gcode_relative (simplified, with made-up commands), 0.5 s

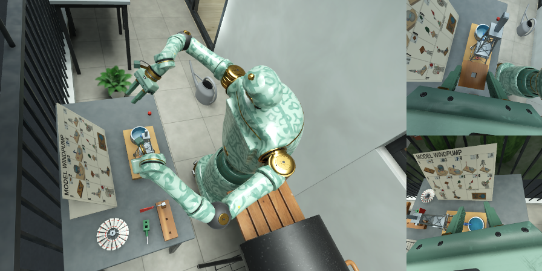R 598 -233 318, 69 18 -70, 25 -97 0, 43. L 602 55 271, 1 -52 -85, -100 -2 0, 57. Base. Camera 682 461 1144, -33 -45 -83, -93 32 20

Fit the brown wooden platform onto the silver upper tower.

T2 G91 G1 X-28.9 Y-37.2 Z69.6 A-0.4 B0.0 C-0.4 S47.4
